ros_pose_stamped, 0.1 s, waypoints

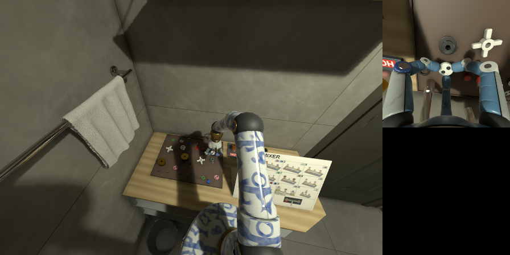R 573 113 48, 0 0 -100, 33 94 0, 24, tips 0 -21 132, 17 10 132, -17 10 132. Base. Camera 20 166 835, 70 13 -71, 18 -98 0
pose: {position: {x: 0.5734, y: 0.1127, z: 0.0478}, orientation: {x: 0.167, y: 0.986, z: 0.001, w: 0.000}}
gripper: {position: 0.0240}
thumb: {thumb_x: 0.0000, thumb_y: -0.0210, thumb_z: 0.1323}
index: {index_x: 0.0168, index_y: 0.0097, index_z: 0.1320}
middle: {middle_x: -0.0170, middle_y: 0.0098, middle_z: 0.1318}
base: {forward: 0.0000, left: 0.0000, turn_left: 0.000}

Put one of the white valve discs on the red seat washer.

pose: {position: {x: 0.6010, y: 0.0160, z: 0.0878}, orientation: {x: 0.451, y: 0.893, z: -0.001, w: -0.005}}
gripper: {position: 0.0101}
thumb: {thumb_x: 0.0000, thumb_y: -0.0194, thumb_z: 0.1308}
index: {index_x: 0.0130, index_y: 0.0081, index_z: 0.1302}
middle: {middle_x: -0.0139, middle_y: 0.0084, middle_z: 0.1298}
base: {forward: 0.0000, left: 0.0001, turn_left: 0.001}
